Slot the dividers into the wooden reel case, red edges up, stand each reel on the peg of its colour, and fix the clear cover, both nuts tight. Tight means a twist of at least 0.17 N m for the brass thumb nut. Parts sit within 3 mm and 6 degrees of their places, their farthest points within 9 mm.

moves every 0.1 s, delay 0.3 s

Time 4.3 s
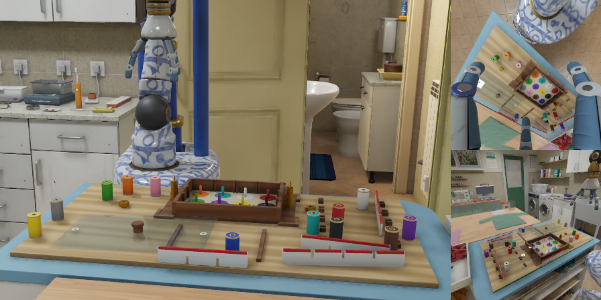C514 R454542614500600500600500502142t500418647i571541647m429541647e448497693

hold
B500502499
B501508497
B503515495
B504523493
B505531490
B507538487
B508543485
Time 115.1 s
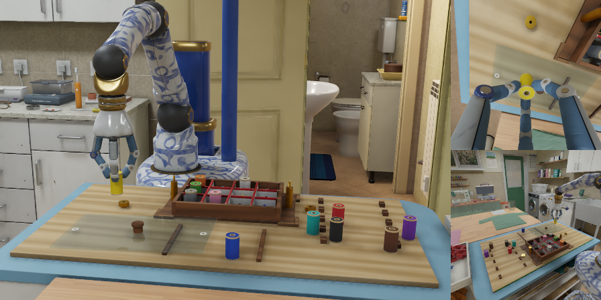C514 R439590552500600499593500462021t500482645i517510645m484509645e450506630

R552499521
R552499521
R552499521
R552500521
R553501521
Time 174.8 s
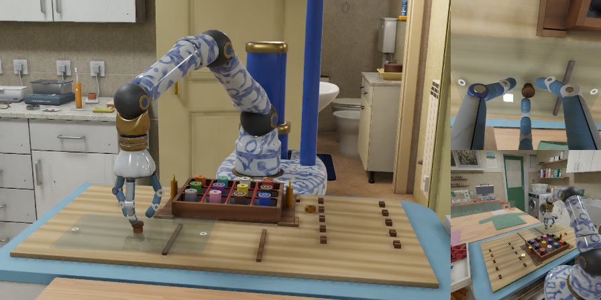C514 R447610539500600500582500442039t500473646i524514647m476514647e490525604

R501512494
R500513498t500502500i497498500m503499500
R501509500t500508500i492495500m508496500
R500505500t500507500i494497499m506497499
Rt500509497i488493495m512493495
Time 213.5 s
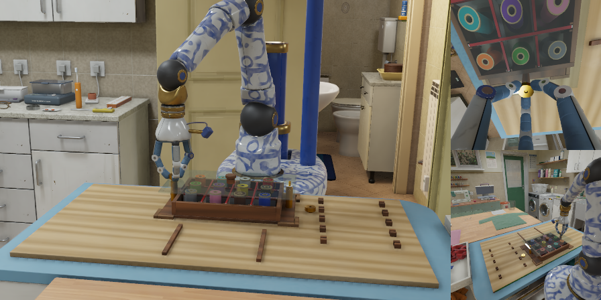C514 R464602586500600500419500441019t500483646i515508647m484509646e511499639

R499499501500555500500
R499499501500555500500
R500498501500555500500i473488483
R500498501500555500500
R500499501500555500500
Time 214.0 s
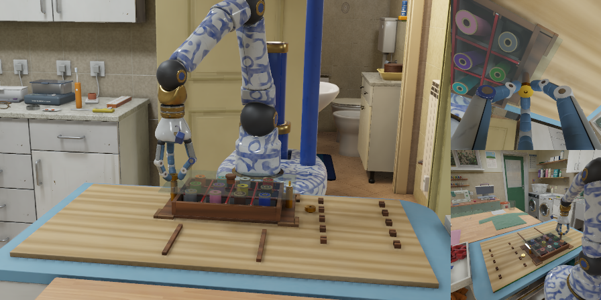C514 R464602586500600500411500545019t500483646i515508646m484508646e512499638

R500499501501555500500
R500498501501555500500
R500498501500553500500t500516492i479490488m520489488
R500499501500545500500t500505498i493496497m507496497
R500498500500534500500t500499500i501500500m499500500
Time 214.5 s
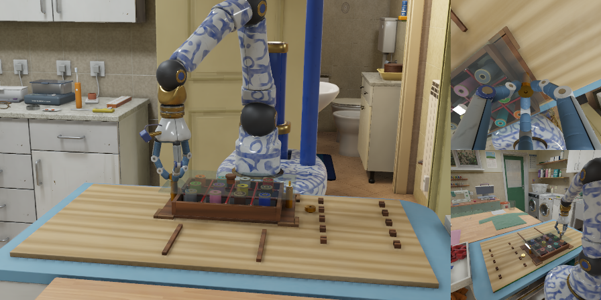C514 R464602586500600500479500598019t500483646i515509646m484508646e513499637

R500499500500519500500t500499500i501501500m499500500
Rt500499500i501501500m499501500
Rt500498499i501501499m499500499
Rt500494499i505504499m496502499
Rt500494500i506504500m495503500
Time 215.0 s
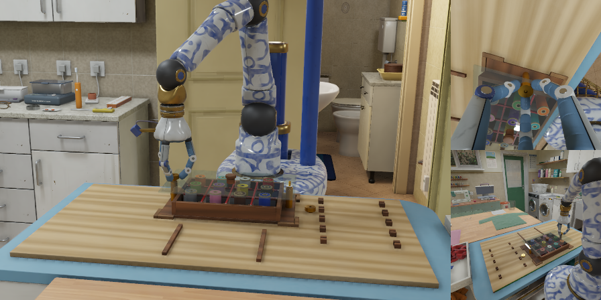C514 R464602586500600500539500592024t500480647i517510647m482510647e514499636

R500499500500498500500i505503500m497503500
R501500500501491500500i502501500
R501500500501482500500
R500500500500469500500
R500500500500458500500
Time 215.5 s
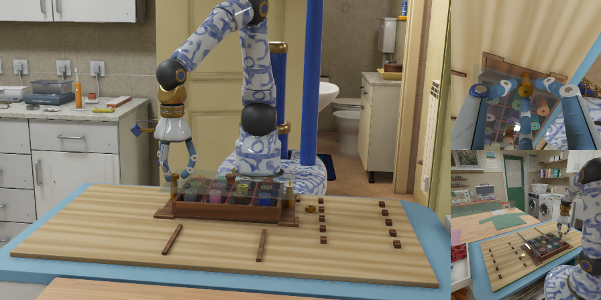C514 R464601586500600500536500593035t500474646i522513647m478512646e514499636

R500500501500450500500
R500500500500446500500
R500499500500444500500
R500499500500444499500
R500500500500444499500
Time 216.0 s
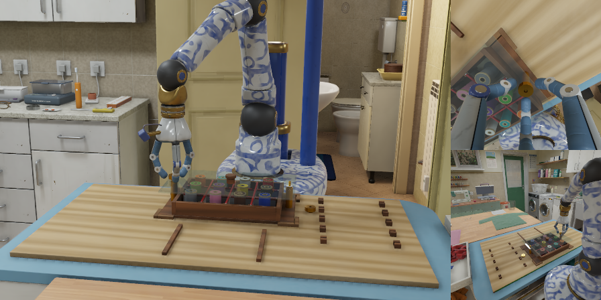C514 R464602586500600501459499591035t500474646i522513646m478513646e513499637

R499500500500443499500
R500500500500443500500
R500500500500444500500
R500500500500444499500
R500500500500443499500
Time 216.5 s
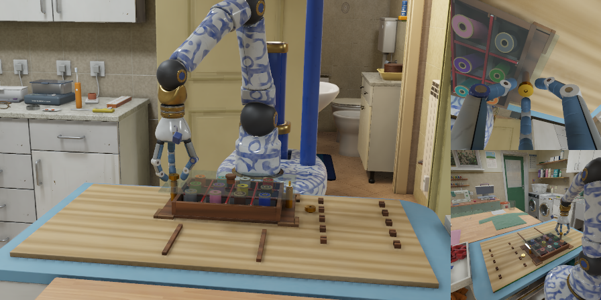C514 R464602586500600501401500513035t500474646i522513646m478513646e512499638

R500500500500443499500
R500499500500444500500
R500499500500444500500
R500500500500443500500
R500500500500443499500
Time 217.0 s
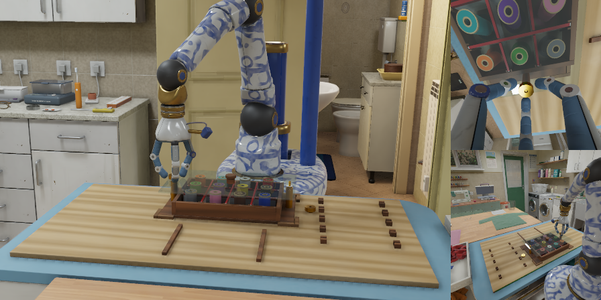C514 R464602586500600501429500429035t500474646i522513646m478513646e511499639

R500500500500444499500
R500500500500444500500
R500500500500443500500
R500500500500443500500
R500500500500444500500
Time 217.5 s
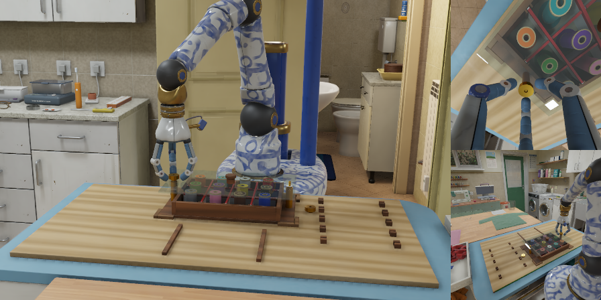C514 R464602586500600500523500403035t500474646i522513646m478513646e510499640

R500500500500444500500
R500499500500443499500
R500499500500443499500
R500500500500447500500t500504500i497498500m503498500
R500500500500456500500t500509500i492495500m508496500
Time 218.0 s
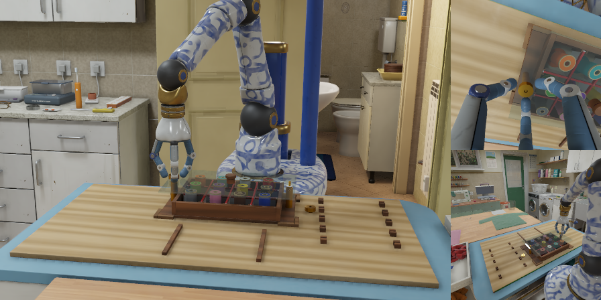C514 R464602586500600500595501469035t500474646i522513646m478513646e509499641

R500500500500468500500t500512500i490494500m510494500
R500500500500483500500t500503499i496498499m504498499
Rt500509496i489493494m511494494
Rt500516490i480488486m520488486
Rt500520488i476486483m524486483
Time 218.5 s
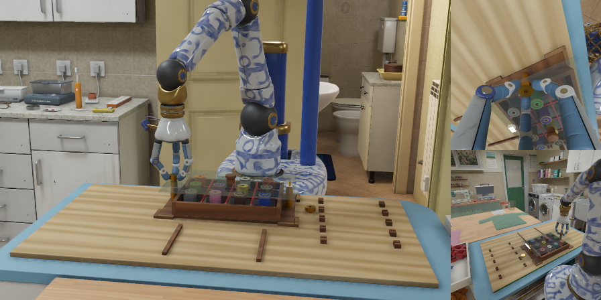C514 R464602586500600501589500546022t500481647i517510647m483510647e508499641

R500499500500504500500t500519489m523487484
R500499500500514500500t500515493i481490489m519489489
R501499500500527500500t500512494i484492491m516490491
R501498500500541500500
R500499500500551500500t500514493i482491490m517489489
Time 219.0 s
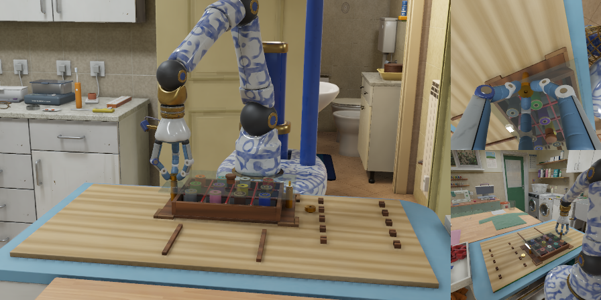C514 R464602586500600501592500539019t500483645i516508645m485510645e508499641

R500499500500554501500t500517492i479490488m520488487
R500499500500555501500t500519490i477489485m522486485
R500499500500555500500i476489485
R500499500500555500500
R500499500500555500500
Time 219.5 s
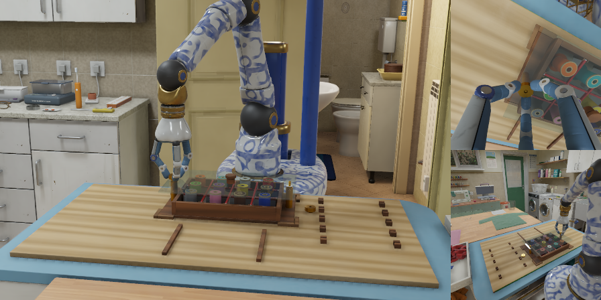C514 R464602586499600500593501464019t500482645i516508645m485509645e509499641

R500498500500555500500
R500499500500555500500
R500499500500555500500i475490485m521484484
R500498500500555500500
R500498500500555500500
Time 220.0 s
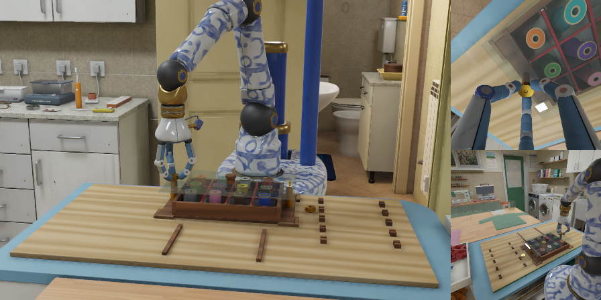C514 R464602586500600500511500401019t500483645i516507645m485510645e510499640

R500499500500555500500
R500499500500554500500i474492485m521483485
R500498500500555500500
R500498500500551500500i472495485m518480485
R500498500500538500500m516478486
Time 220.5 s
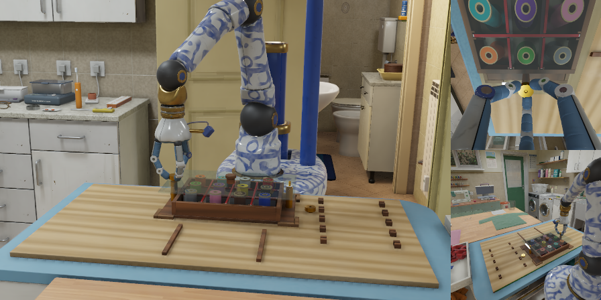C514 R464602586500600500430500429019t500483645i517505645m487511645e511499639

R500500500500487500500i472496485m514476486
hold
Ri472495485m514475485
Ri475492486m517477485
hold
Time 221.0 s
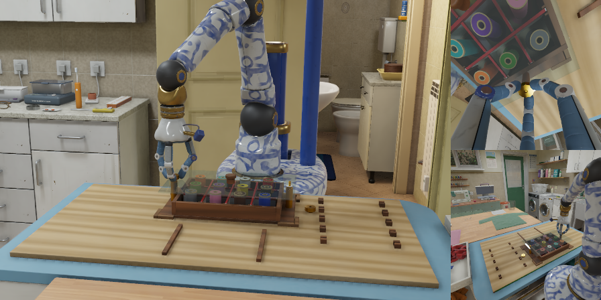C514 R464602586500600500409500459019t500483645i516508645m487512645e511499638

Rt500512494i485495492m513489492
R500499502t500502499i498499499m502497499
R500498502t500499500i501500500m499500500
Rt500499500i501501500m498500500
R500499502t500498500i500501500m498500500
Rt500498500i501501500m498500500
R500500501500497501500t500495500i504503499m494502500
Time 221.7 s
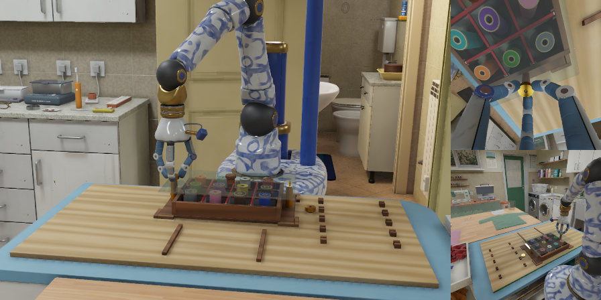C514 R464602586500600500410500457023t500480646i517510646m485513646e511499639

R500500500500491500500t500495501i505503500m494501501
R500500500500483500500t500495501i505503500
R500500500500475500500i503501501m497500501
R500500500500472500500m498500500
R500500500500476500500
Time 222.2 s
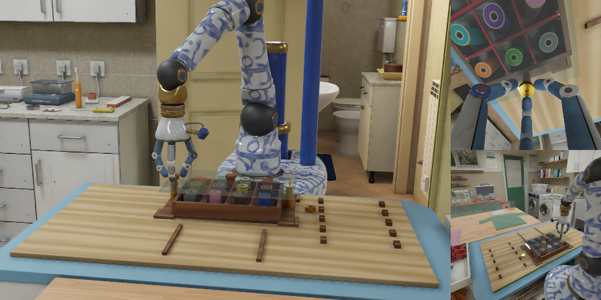C514 R464602587500600500413500450033t500475646i521513646m480514646e512499639

R500500500500483500500
R500499500500491500500
hold
hold
Rt500502500i499499500m501499500
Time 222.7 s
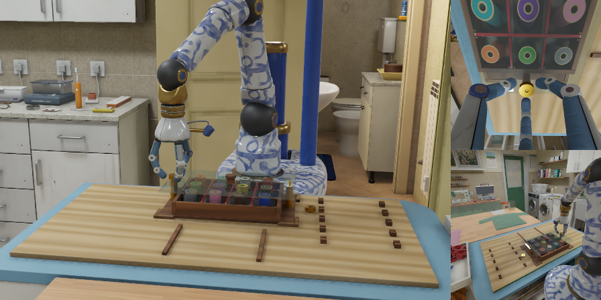C514 R464602587500600500440500420037t500473647i523514646m477514646e511499639

R500500499500501499500t500508500i494496500m506496500
Rt500513500i490494500m510494500
Ri490494500m510494500
Rt500501500i495497500m504497500
Rt500506497i494496497m505497497
Rt500516492i483490490m516490490
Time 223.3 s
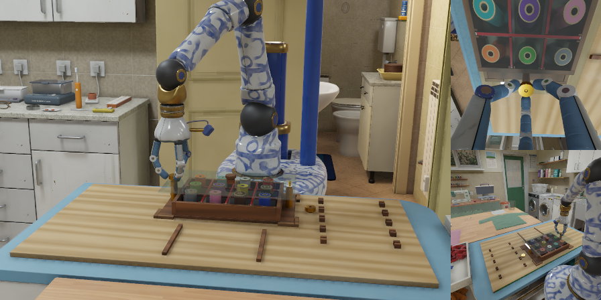C514 R464602586501600500440501420023t500481648i517510647m483510647e511499639

Rt500524487i474485482m526485482
R500500500500501500500t500526485i472484479m528484480
R500500500500508500500
R500499499500517500500t500524486
R499499499500524500500i472485480
R499499499500526501500
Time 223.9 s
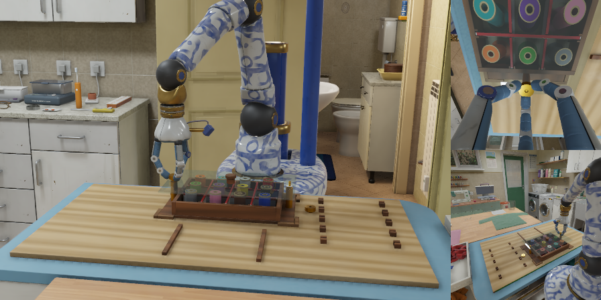C514 R464602586501600500439501420019t500483647i516509647m485509646e511499639

R499499500500518501500i471489481m525481481
R499499500500509500500
R500499499500504500500t500523487i469492481m522478481
Ri468493480
R500499499500501500500
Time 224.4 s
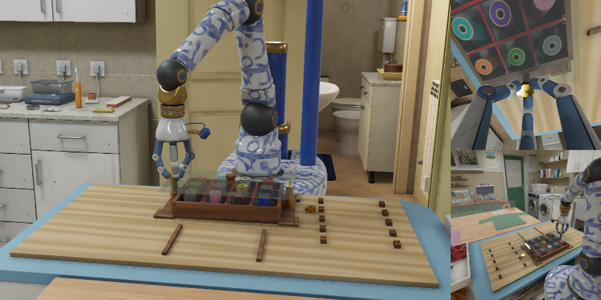C514 R464602586500600500416500446018t500484646i518504646m488512646e511499639

Ri467495481m521476481
R499499500
hold
Rt500518491i474493486m519483486
R499498500t500506497i491499496m506493496
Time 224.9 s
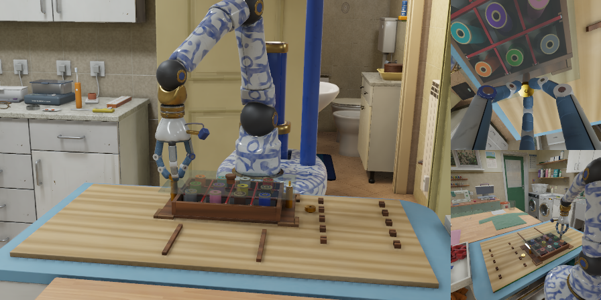C514 R464602586500600501414501449018t500483646i517504646m487512646e511499638

R499497500t500499500i500501500m499500500
Rt500499500i501501500m499500500
Rt500499500i501501500m498501500
Rt500499499i501501499
R501499500t500495499i503504499m495502500
R503495499500499500500t500492499i505507500m493501500
R506490499500497500500t500497500i501506500m496499500
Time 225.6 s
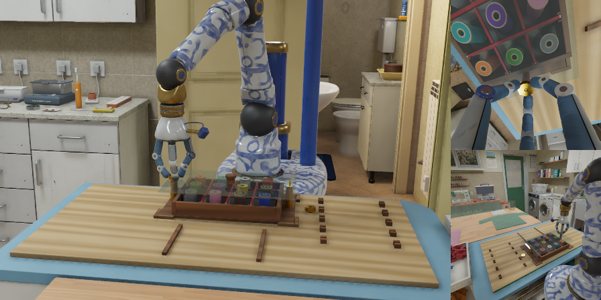C514 R464601586500600500414501450024t500480647i520505647m486513646e511499639

R514488497500494500500t500495501i504506501m493501501
R524489495500490500500t500491500i507507500m490504500
R533491493500485500500t500485500i512509500m485507500
R539493491500482500500t500485500i512508500m486507500
R542497491500481499500m490505500
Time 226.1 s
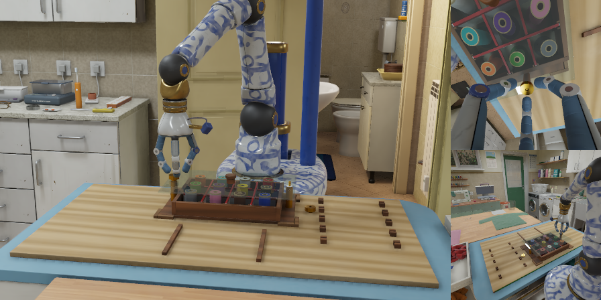C514 R468597585500600500417500444037t500473647i524512646m479514646e514498642

R543499491500481499500
R543499491500481499500
R542499491500481499500
R542500491500481499500
R542500491500481500500
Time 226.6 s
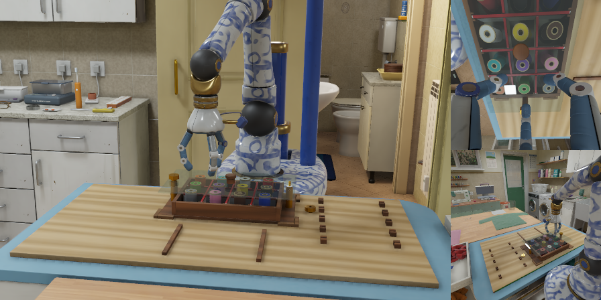C514 R489595581500600500439500421069t500457647i537521646m463522646e519497647

R543500491500481500500
R543500490500481499500
R542499490500481499500
R542499491500481499500
R542500491500481499500
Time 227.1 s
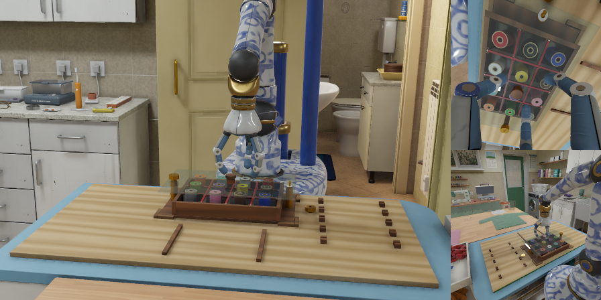C514 R511595576499600500470500405070t500457647i537521646m463522646e522497647

R542500491499481499500
R542501490499481499500
R542502491500482499500
R538509492500483499500
R532516493500486499500
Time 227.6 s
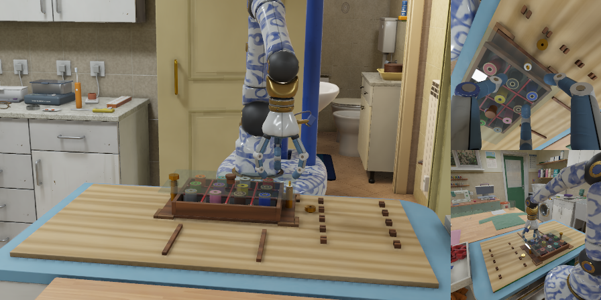C514 R533595570500600500504500400070t500457647i537521646m463522646e525498642

R521524495500491499500
R511528497500495499500
R504526500
R501520501499499500500
R500513500
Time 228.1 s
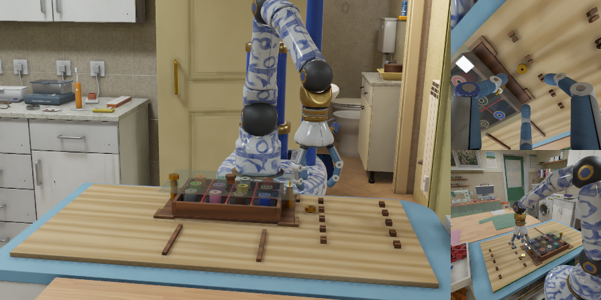C514 R549601567500600501528501404070t500457647i537521646m463522646e527500634

R500506500
hold
hold
hold
hold
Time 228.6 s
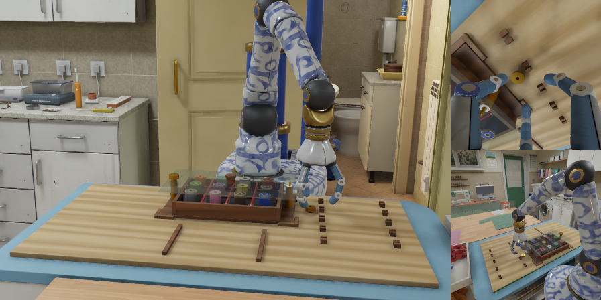C514 R550611567500600500530500405070t500457647i537521646m463522646e528501629

hold
R500504500
R500507500
R500510500
R500511500
R500511500
R500510500t500503500i498499500m502498500
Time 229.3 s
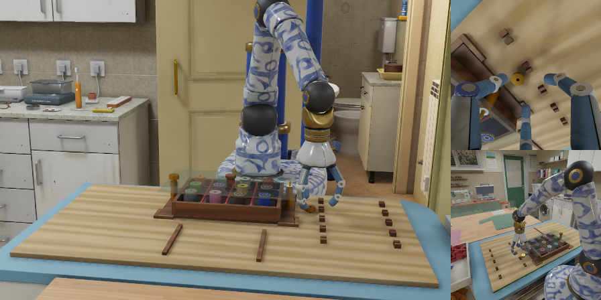C514 R550612567500600500530500405070t500457647i537521646m463522646e528502628

R499507500t500509500i493496500m507496500
Rt500512500i490494500m510494500
R500501500t500512500i490494500m510494500
Rt500498500i490494500m510494500
Ri490494500m510494500
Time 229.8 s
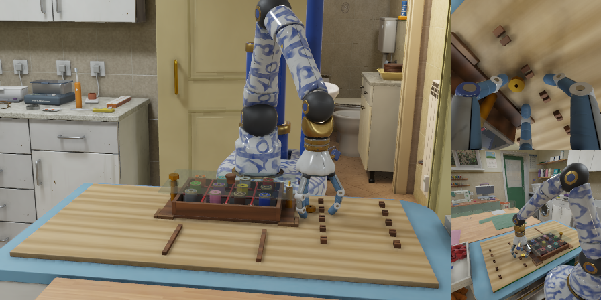C514 R550618567500600500530500405062t500462647i534519646m466520647e529503625

Ri490494500m510494500
Ri490494500m511494500
Rt500503499i499500499m501499499
Rt500511498i494497496m506496496
Rt500517496i488493492m512493492
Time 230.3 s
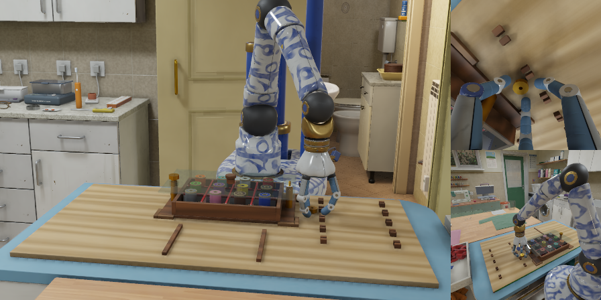C514 R550618567500600500530500405039t500462647i519511647m481511647e529503625

Rt500519495i482490490m518490490
Rt500496501i505503503m496503503
Rt500502500i500500501m499500501
Rt500508497i493496496m507495496
Rt500516495i484491491m515491491
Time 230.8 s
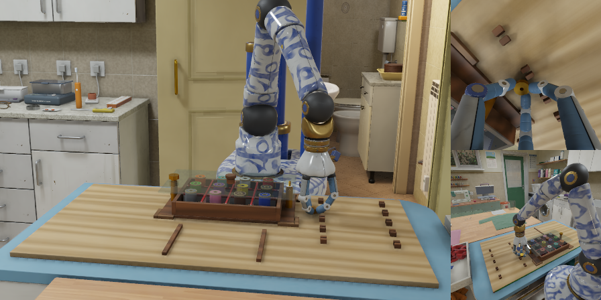C514 R550618567500600500530500405018t500473645i511506643m490506643e529503625

hold
hold
Rt500513495i487491492
hold
hold
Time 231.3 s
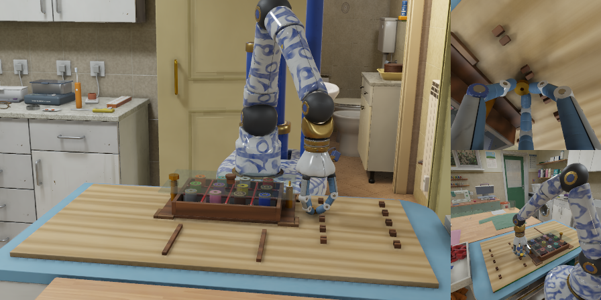C514 R550618567500600500530500405018t500474645i511507643m490506643e529503625

R500493500
R499484500500498500500
R498472501500493500500
R497464501500487500500
R496463502500478500500
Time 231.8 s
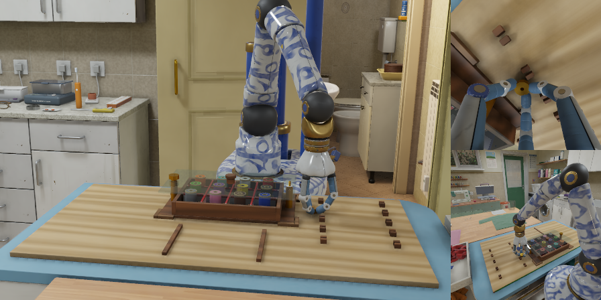C514 R550616566500600500530500405018t500474645i511507643m490506643e528502627

R495468504500470500500
R493476504500467501500
R493483505499466501500
R493489505499465501500
R493493505500465501500
